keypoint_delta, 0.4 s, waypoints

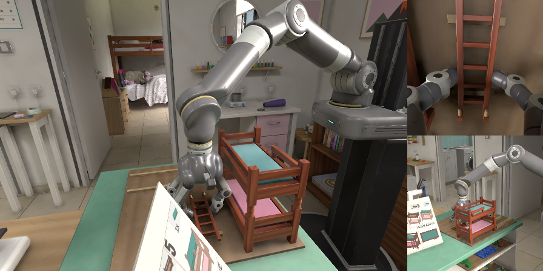R -14 401 486, 0 100 0, -98 0 -21, 43, tips 0 -35 175, 30 110 169, 0 32 178, -30 114 166. Base. Camera 438, -1 36 93, 100 2 0

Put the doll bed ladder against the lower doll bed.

R480469543486500498515500504t500508498i500498501m500489497r500489507 B500500500
